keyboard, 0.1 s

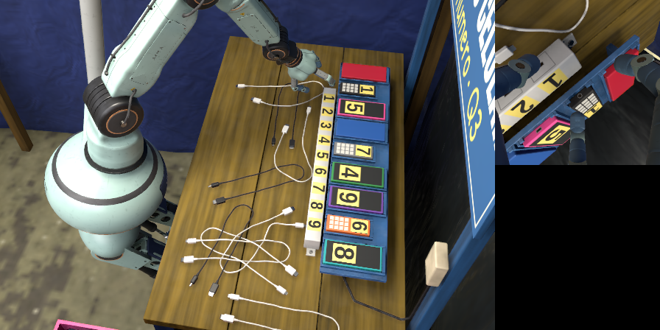R 203 1132 1230, 56 78 28, 73 -62 28, 81, tips 0 -49 147, 42 24 147, -42 24 147. Base. Camera 1232, -1 78 62, 100 1 0

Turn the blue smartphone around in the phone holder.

> d12 r8 s8 i1 e2 j4
